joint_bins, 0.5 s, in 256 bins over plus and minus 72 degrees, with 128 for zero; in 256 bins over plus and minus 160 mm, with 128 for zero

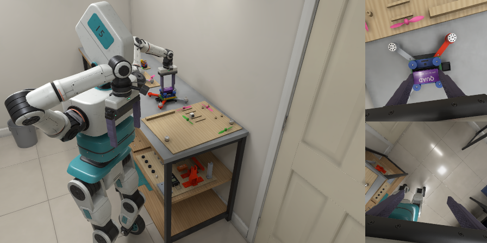R joints 155 42 -113 106 -39 102 -121, 318 -193 404, 0 0 -100, 0 -100 0, 128. L joints 59 133 -103 72 -55 64 -107, -46 749 89, 1 0 -100, -59 -81 -1, 71. Torso joints 395. Base. Camera 881 -875 1020, -37 75 -54, 89 46 3

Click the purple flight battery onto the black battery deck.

128 128 128 128 128 128 128 255 140 124 125 107 139 146 112 122 128 128 128 128
